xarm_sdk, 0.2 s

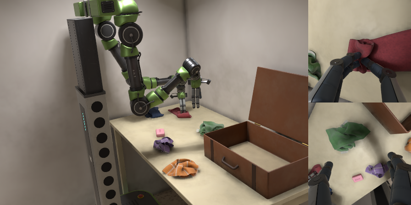R 437 -256 252, 7 0 -100, -67 -74 -5, 126, tips 0 -75 146, 12 74 147, -12 74 147. L 558 152 41, -18 -38 -91, 38 83 -42, 0, tips 0 12 145, 12 -4 148, -12 -5 147. Base. Camera -457 -1692 815, 38 87 -31, 90 -42 -9
right.set_servo_cartesian([436.6, -256.2, 251.8, -177.2, -2.7, -42.6])
right.set_gripper_position(850)
right.move_thumb(0.0, -74.7, 145.6)
right.move_index(11.5, 73.6, 146.5)
right.move_middle(-11.5, 74.0, 147.0)
left.set_servo_cartesian([558.3, 151.9, 40.7, -155.3, -0.1, 155.3])
left.set_gripper_position(0)
left.move_thumb(0.0, 12.0, 145.1)
left.move_index(11.5, -4.0, 147.9)
left.move_middle(-11.5, -4.8, 147.0)
base.move(0.0, 0.0, 0.0)

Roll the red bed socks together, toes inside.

right.set_servo_cartesian([436.3, -256.4, 251.8, -177.2, -2.7, -42.6])
right.move_thumb(0.0, -74.9, 145.3)
right.move_index(11.5, 72.9, 147.2)
right.move_middle(-11.5, 74.4, 146.8)
left.set_servo_cartesian([558.1, 152.6, 39.1, -155.2, -0.1, 155.3])
left.move_thumb(0.0, -1.2, 139.6)
left.move_index(11.5, 9.4, 141.2)
left.move_middle(-11.5, 6.1, 141.6)
base.move(0.2, 0.1, 0.0)
